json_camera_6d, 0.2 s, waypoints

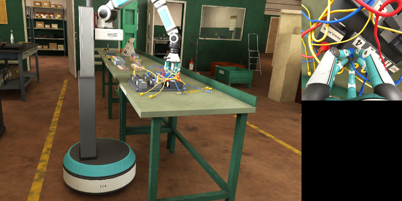R 149 -193 1845, -8 95 30, 4 -30 95, 25, tips 0 -19 147, 17 -5 147, 12 17 145, -12 17 145, -17 -6 146. Base. Camera 1259, 4 -96 -26
{"arm": {"position": [0.149, -0.193, 1.845], "rotation": [-0.996, -0.088, 0.011, 0.037, -0.301, 0.953], "gripper": 0.025, "thumb": [0.000, -0.019, 0.147], "index": [0.017, -0.005, 0.147], "middle": [0.012, 0.017, 0.145], "ring": [-0.012, 0.017, 0.145], "little": [-0.017, -0.006, 0.146]}, "base": [0.000, 0.000, 0.000]}

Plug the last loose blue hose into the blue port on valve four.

{"arm": {"position": [0.149, -0.201, 1.843], "rotation": [-0.998, -0.060, 0.020, 0.035, -0.272, 0.962], "gripper": 0.021, "thumb": [0.000, -0.019, 0.147], "index": [0.018, -0.006, 0.147], "middle": [0.011, 0.015, 0.147], "ring": [-0.011, 0.015, 0.147], "little": [-0.020, -0.007, 0.146]}, "base": [0.000, 0.000, 0.000]}
